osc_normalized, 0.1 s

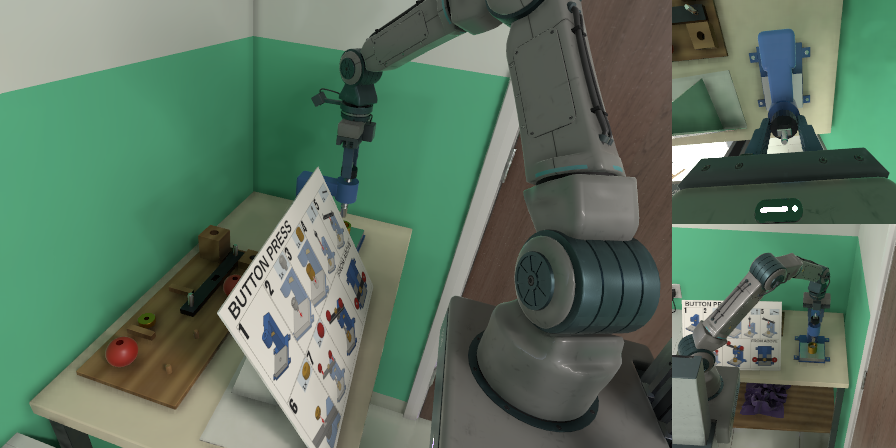R 427 -420 210, -1 -1 -100, 0 -100 1, 38. Base. Camera 256 434 594, 18 -83 -52, -96 -27 11

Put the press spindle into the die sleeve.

[0.000, 0.000, 0.000, 0.000, 0.000, 0.000, 0.50, 0.000, 0.000, 0.000]
